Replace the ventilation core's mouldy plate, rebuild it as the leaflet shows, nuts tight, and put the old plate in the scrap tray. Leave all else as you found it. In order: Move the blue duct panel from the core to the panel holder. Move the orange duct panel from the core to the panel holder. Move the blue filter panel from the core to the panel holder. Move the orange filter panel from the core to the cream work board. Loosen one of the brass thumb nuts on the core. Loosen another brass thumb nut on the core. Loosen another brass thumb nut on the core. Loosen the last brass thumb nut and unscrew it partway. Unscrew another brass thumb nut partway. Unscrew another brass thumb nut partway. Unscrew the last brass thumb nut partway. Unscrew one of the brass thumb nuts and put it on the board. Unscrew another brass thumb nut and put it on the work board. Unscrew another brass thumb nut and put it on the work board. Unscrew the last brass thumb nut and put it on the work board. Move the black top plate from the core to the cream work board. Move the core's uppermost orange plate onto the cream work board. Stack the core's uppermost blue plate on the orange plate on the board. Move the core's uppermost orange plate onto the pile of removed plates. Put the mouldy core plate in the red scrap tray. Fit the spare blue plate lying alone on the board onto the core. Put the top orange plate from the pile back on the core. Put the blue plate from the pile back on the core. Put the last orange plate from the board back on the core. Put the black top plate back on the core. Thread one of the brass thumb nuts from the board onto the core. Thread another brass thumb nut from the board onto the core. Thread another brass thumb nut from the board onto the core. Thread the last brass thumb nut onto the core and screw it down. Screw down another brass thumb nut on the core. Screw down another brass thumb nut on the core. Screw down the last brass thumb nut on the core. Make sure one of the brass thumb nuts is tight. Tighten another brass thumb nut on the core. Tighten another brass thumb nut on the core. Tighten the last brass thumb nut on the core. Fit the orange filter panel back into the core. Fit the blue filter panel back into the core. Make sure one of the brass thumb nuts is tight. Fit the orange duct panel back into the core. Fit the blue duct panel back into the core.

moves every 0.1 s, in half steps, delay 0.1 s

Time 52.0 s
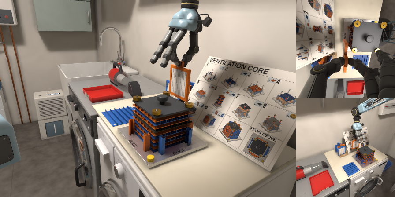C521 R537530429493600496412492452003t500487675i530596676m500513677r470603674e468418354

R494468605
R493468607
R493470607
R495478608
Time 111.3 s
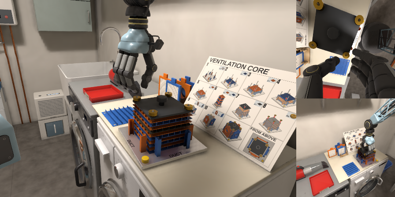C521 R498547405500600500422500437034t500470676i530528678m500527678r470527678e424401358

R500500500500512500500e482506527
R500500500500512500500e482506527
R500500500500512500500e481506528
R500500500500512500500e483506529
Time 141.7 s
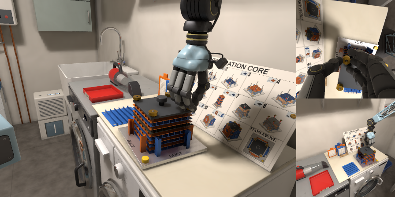C521 R539556389500600500419500442020t500480676i530514677m500524679r470513676e472417326

hold
hold
Rt500505498m500493498
R499498497t500501500m500499500e504502489
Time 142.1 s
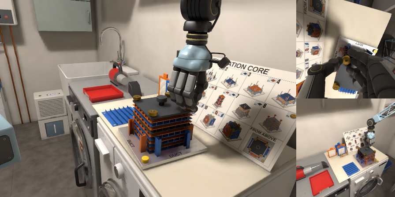C521 R539556389500600500422500437020t500480676i530514677m500524679r470513676e472417325

R499490497t500499500m500501500
R499486497500504500500i500501500r500501500
R499484502500520500500t500499500i500502500m500502500r500502500
R499488502500542500500t500497500i500507501m500503500r500506501
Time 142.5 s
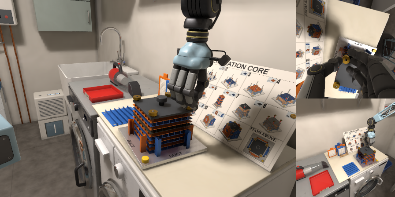C521 R539554388500600500421500439022t500479676i530514677m500524679r470513676e472417323

R502494501502568501500t500493500i500510501m500505499r500511501
R501498498500586500500t500492500i500511501m500505499r500511501
R501498498500594500500m500503500r500509501
R501498498500596500500m500501500
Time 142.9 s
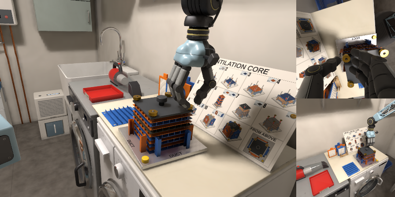C521 R540553388500600500401500488033t500473676i530525678m500529678r470524677e468415328

R499500497500596500500m500498500
R498500499499594502500i500501500
R498500499499594502500
R498500499500596500500
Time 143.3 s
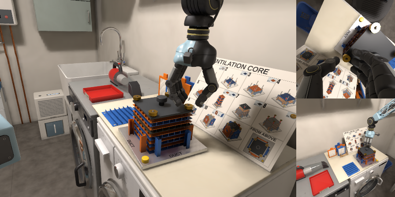C521 R539553388500600500417499556034t500470676i530527678m500528678r470527678e465413335

R498500499500594500500
R498498499500592500500
R498498499500590500500
R497500501500590500500
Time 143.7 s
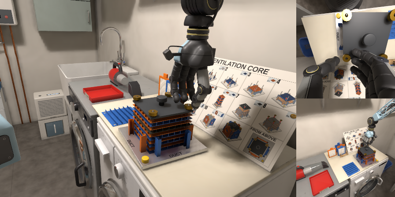C521 R539553387500600500473500596034t500470676i530528678m500528678r470527678e461411341

R497500501500590500500
R499500502499590502500
R499500502499590502500
R499500502500592500500
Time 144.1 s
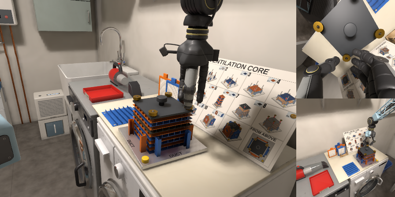C521 R539553388500600500539500592034t500470676i530528678m500528678r470527678e459411347

R497500501500592500500
R497500501500590500500
R499500502500590500500
R499500502500590500500
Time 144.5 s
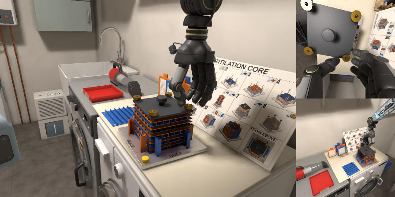C521 R538553388500600500589500546034t500470676i530528678m500528678r470527678e456410352

R499500502500590500500
R501500503500590500500
R501500503500590500500
R501500503500590500500
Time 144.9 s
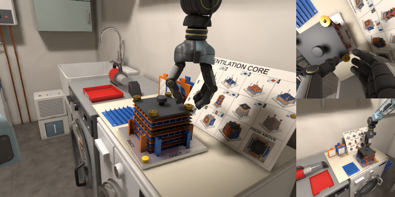C521 R539553388500600500598500480034t500470676i530528678m500528678r470527678e454411358

R501500503499592502500
R502500501499592502500
R500500500500590500500
R500500500500590500500
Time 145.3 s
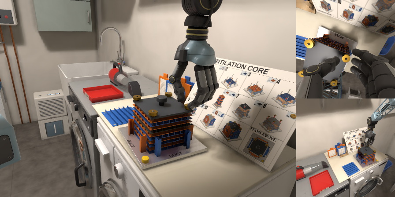C521 R539553389499600500563500423034t500470676i530528678m500528678r470527678e452412364

R502500501500592500500
R503500502500594500500
R502500501500594500500e491506527
R500500500499594502500
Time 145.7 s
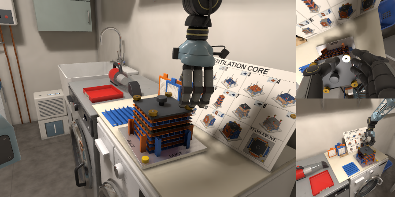C521 R539553389500600501499501400034t500470676i530528678m500528678r470527678e449413370

R500500500499594502500
R502500501500594500500
R501500498498596499500
R501500498499596502500
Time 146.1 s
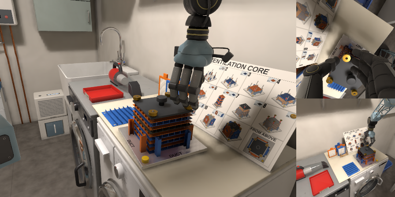C521 R539553389500600501434500425034t500470676i530528678m500528678r470527678e447415377

R503500499499584502500
R501502498500562500500
R500500500500544500500
R498500499500538500500
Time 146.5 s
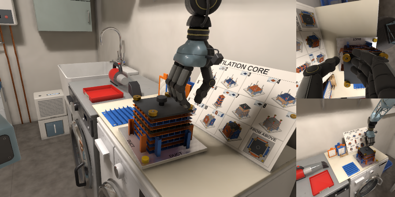C521 R540553388500600501404500471034t500470676i530528678m500528678r470527678e445417384

R501502498498538499500
R500502500500532500500e489520540
R500498500500518500500
hold
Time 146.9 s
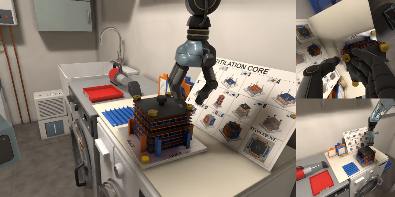C521 R540553388500600501400500496034t500470676i530528678m500528678r470527678e443420390

hold
hold
R499508497t500503500i500498500m500497500r500498500e503508511
R499514495t500505500i500494500m500494500r500495500e503514518
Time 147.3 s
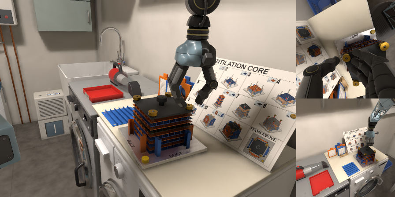C521 R540553388500600500400500497034t500470676i530528678m500528678r470527678e442420391

R499516497t500505500i500495500m500495500r500492500
R500514500t500505500i500495500m500495500r500496500
R500508500t500505500i500495500m500499500r500496500
R500506500500496500500t500505500i500495500r500496500
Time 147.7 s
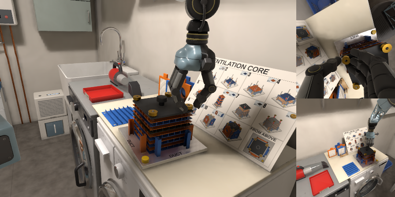C521 R539556388500600500400500497025t500476676i530522678m500524679r470521678e443423394

R500502500500480500500t500502499i500500499m500497499r500499500
R500500500500458500500t500505497i500499499m500494498r500498499
R500500500500432500500t500510495i500497498m500492497r500497498
R500500500500414500500
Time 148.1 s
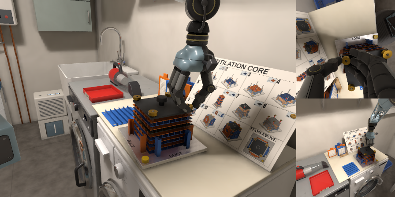C521 R539556388500600500403500475022t500478675i530519677m500524678r470518677e444422392

R500500500500406500500t500510497i500496499m500491498r500496499
R497500501500404500500i500498500
R497498501500404500500
R497500498500404500500t500510497
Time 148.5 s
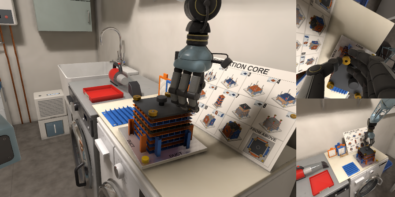C521 R539556388500600500442500418021t500479675i530515676m500524678r470514676e447418384

R497500498500404500500i500499500m500490497r500499500
R497500498500404500500
R497500498500406500500
R496500495502406501500
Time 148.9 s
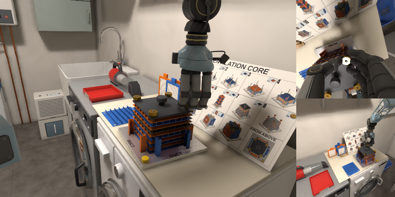C521 R539556389500600499510499400021t500479675i530514676m500524678r470513676e449415376

R496500495502404501500t500511496i500499500m500489497
R496500495500404500500
R499500495500404500500
R499500495500404500500
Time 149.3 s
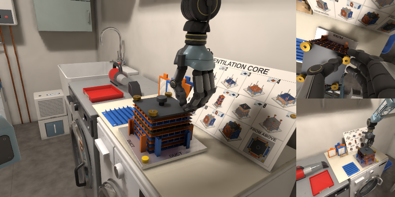C521 R539556389500600500573500431021t500480675i530514676m500524679r470513676e452413368

R499500495500406500500r500499500
R500500493500406500500
R501502494500406500500
R501500494500406500500
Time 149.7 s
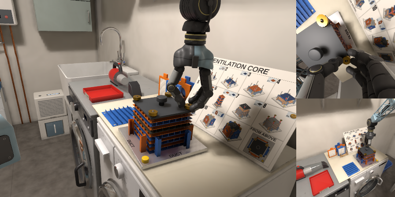C521 R538556388500600500600500495021t500480675i530514676m500524679r470513676e454412362

R501500494500408500500
R503502495500410500500
R503500495500410500500
R503500495500408500500
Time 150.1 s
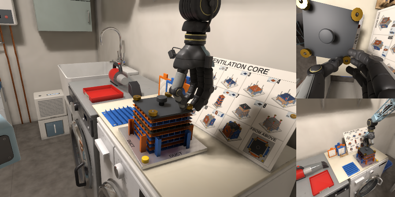C521 R538556388500600500580500560021t500480675i530513676m500524679r470512676e456412356

R505502496500408500500
R505502496500408500500t500509497m500487496
R504500498500408500500
R504500498500406500500
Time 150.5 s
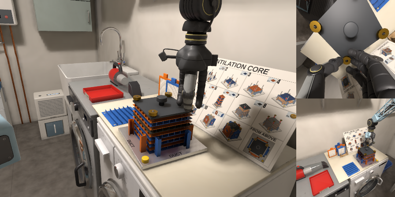C521 R539556387500600500524500597021t500481675i530513676m500525679r470512676e459412350

R504502498500404500500
R503502499500404500500
R503502499500404500500
R502502501500406500500
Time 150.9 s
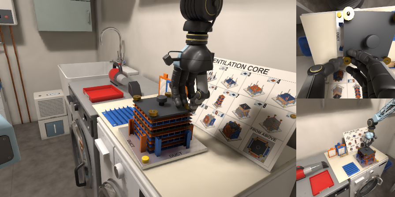C521 R539556387500600500454500589021t500481675i530513676m500525679r470512676e462412343

R502502501500406500500i500499500m500485496
R502502501500404500500
R502502501500404500500
R500502500500404500500
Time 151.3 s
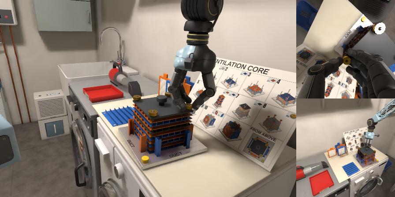C521 R540556388500600500407500537020t500481675i530513676m500525679r470512676e466413337

R499502502500404500500
R499502502500406500500
R498502499500406500500
R498502499500408500500e523516456
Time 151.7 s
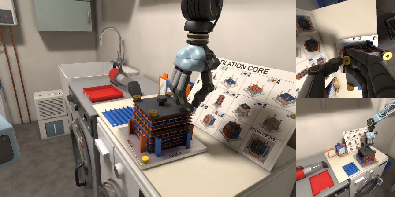C521 R540556388500600500405500468020t500481675i530513676m500525679r470512676e469415330

R498502499500440500500
R499502497500478500500
Rt500508497
hold
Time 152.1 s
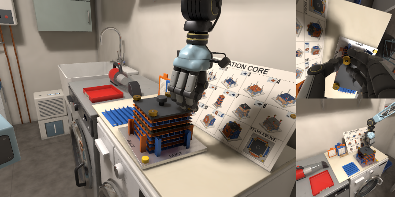C521 R540556389500600500423500436020t500481675i530513676m500524679r470512676e472417325

Rt500506498m500489496
R499494497t500503499m500496499
R499486497t500501500m500501500e497498489
R499472497500504500500t500500499i500501500r500501500e495498481
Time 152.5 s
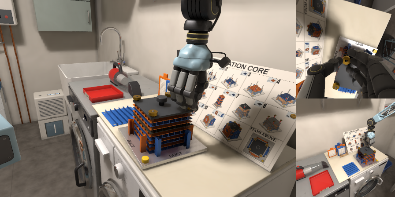C521 R540555388500600500423500437021t500480675i530513676m500524679r470512676e472417324

R500464500500512500500t500499500i500502500m500502500r500502500e488492489
R499470502500538500500t500494500i500508501m500503499r500508501
R499482506500564500500t500491501i500512502m500506500r500512502
R497490510499582502500t500491501i500512502m500504500r500512502
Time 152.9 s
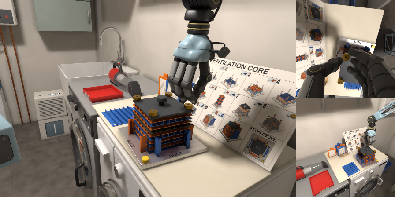C521 R539549388500600500412500453025t500478675i530517677m500526679r470517676e469415323

R495490513499590502500i500508501m500502500
R494490515500592500500m500499499
R495490513500592500500r500502500
R495492513500592500500
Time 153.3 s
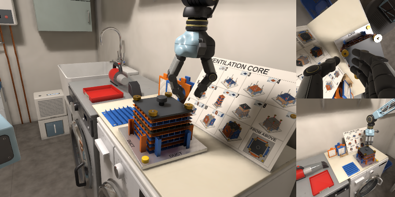C521 R538547391500600500402500518034t500471676i530527678m500528678r470526678e465412330

R494494515500590500500
R492494514500588500500
R492496514500588500500
R495498513500588500500
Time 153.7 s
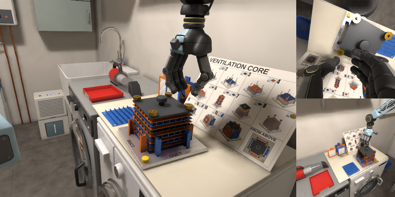C521 R537546394500600500434500575034t500471676i530527678m500528678r470527678e460410337

R494498515499588502500
R494498515499588502500
R494498515500588500500
R494498515500588500500
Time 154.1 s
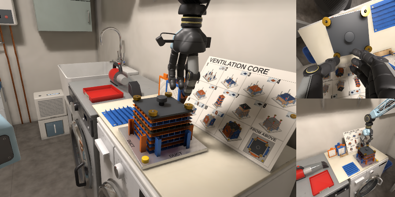C521 R536545397499600500494500600034t500471676i530527678m500528678r470527678e457410344

R492498514500588500500
R494500515500588500500
R494500515500588500500
R494500515500588500500
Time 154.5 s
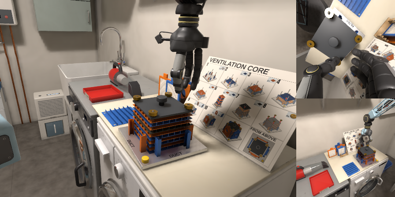C521 R534545400500600500557500582034t500471676i530527678m500528678r470527678e454409350

R494500515500586500500
R494500515500584500500
R494500515500584500500
R494500515500586500500
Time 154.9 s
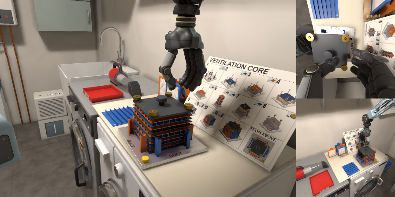C521 R533545403500600500595500532034t500471676i530527678m500528678r470527678e451409355

R494500515500588500500e491502520
R494500515500588500500
R494500515500588500500
R493500517500588500500
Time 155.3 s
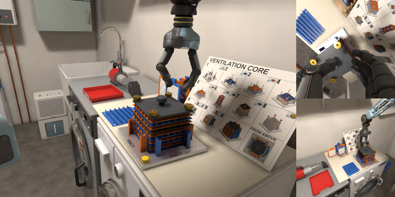C521 R532545406500600500594500467034t500471676i530527678m500528678r470527678e449409360

R494502515500588500500
R493502512500588500500
R494500515500588500500
R493500517500588500500
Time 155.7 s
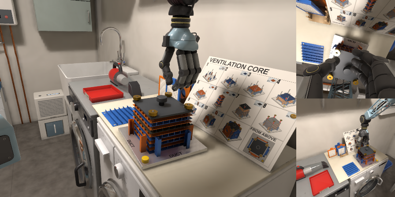C521 R530546409500600500554500416034t500471676i530527678m500528678r470527678e446410366

R494502515500588500500
R494504515500588500500
R495506513499588502500
R495508513499588502500
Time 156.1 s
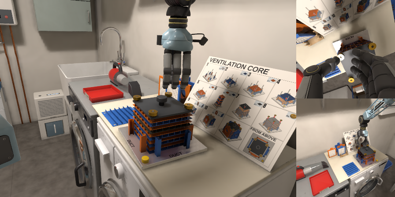C521 R529546413500600500491500400034t500471676i530527678m500528678r470527678e443411372

R495508513500590500500
R493508512500590500500
R493508512500590500500
R496508511500584500500e487510527
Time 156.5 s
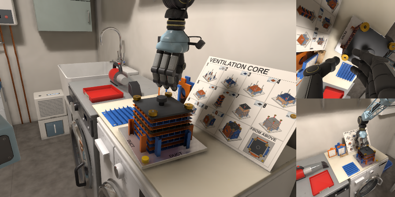C521 R528548415499600500431500428034t500471676i530527678m500528678r470527678e439413379

R498506508500560500500
R499506502499536502500e484514535
R499508502499526502500e472522560
R498508503498526499500e461530575
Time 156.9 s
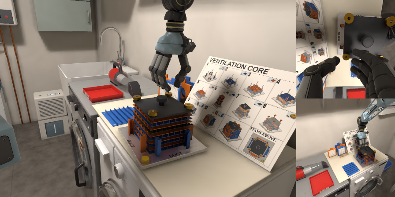C521 R527549416499600500408499461034t500471676i530527678m500528678r470527678e437415385

R499504502498526499500e459536578
R500510500500520500500e472534560
R500520500500512500500e491526536
R501520498e499514518
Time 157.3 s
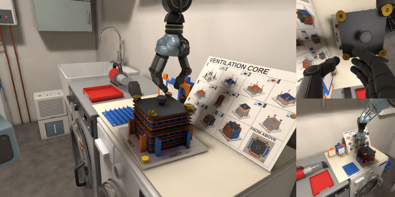C521 R527551417500600500403500477034t500471676i530527678m500528678r470527678e429422400

hold
hold
hold
R501508498t500501500i500499500
R499514497t500504500i500496500m500496500r500496500e496510514
